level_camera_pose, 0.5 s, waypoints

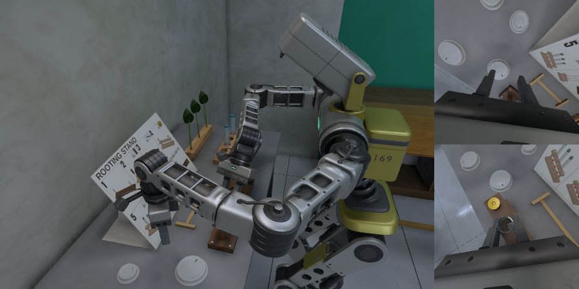R 3 600 654, -35 81 -46, -79 1 61, 28. L -161 568 513, 0 100 0, -21 0 98, 48. Base. Camera 722, -2 52 86, 100 4 0
R501650413465581454421501561028 L460642378500600500479500598048 B500500500

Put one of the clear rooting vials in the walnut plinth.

R501650413465581454421501561048
